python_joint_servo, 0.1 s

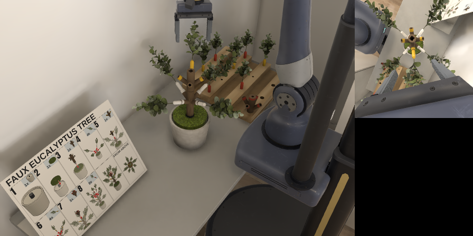R joints 5 18 82 10 89 41, 442 9 394, -13 19 -97, 73 68 4, 92. Torso joints 508. Base. Camera -218 965 1173, 43 -56 -71, -80 -60 -1
arm.servo_j([0.084, 0.320, 1.424, 0.183, 1.547, 0.717])
arm.gripper.move(0.092)
torso.move(0.508)
base.move(0.000, 0.000, 0.000)

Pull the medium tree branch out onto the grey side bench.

arm.servo_j([-0.053, 0.243, 1.577, 0.034, 1.349, 1.006])
arm.gripper.move(0.052)
